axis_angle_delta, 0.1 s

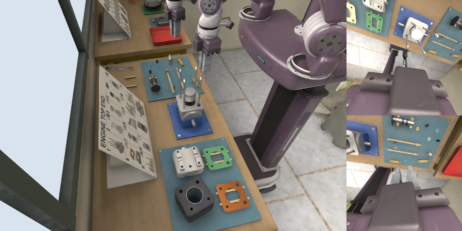R 389 -283 282, 0 0 -100, 34 -94 -1, 20. L 351 42 316, 0 1 -100, 17 -99 -1, 11. Base. Camera 587 657 787, -12 -65 -75, -98 21 -2

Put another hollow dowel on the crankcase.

right position: 0.0 0.0 0.0; rotation: -0.65 0.05 -0.75 0.1
left position: 0.4 -3.1 0.1; rotation: -0.02 0.00 1.00 9.5; gripper: 0.9
base: 0.0 0.0 0.0
